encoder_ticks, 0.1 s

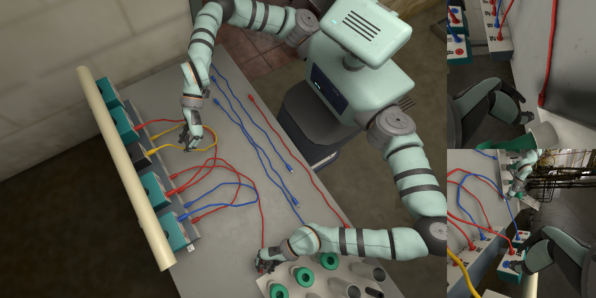R joints 120 57 -83 84 115 -41 -37, 683 -36 261, 69 7 -72, 0 100 10, 12, tips 13 22 105, 13 56 105, 6 37 62. L joints 108 88 -112 105 38 -38 41, 647 397 50, 46 55 -69, -76 65 1, 12, tips 12 -22 105, 13 -57 106, 5 -37 62. Torso joints 131. Base. Camera 694 240 912, -15 -30 -94, -87 50 -2
3413,2697,1108,3002,3362,1582,1625,12,13,22,105,13,56,105,6,37,62,3278,3044,779,3242,2482,1621,2516,12,12,-22,105,13,-57,106,5,-37,62,131,0,0,2048

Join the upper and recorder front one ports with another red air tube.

3413,2696,1108,3001,3362,1582,1624,12,13,22,105,12,57,106,5,37,62,3256,3032,788,3230,2459,1629,2534,13,12,-22,105,13,-57,106,5,-37,62,131,0,0,2048
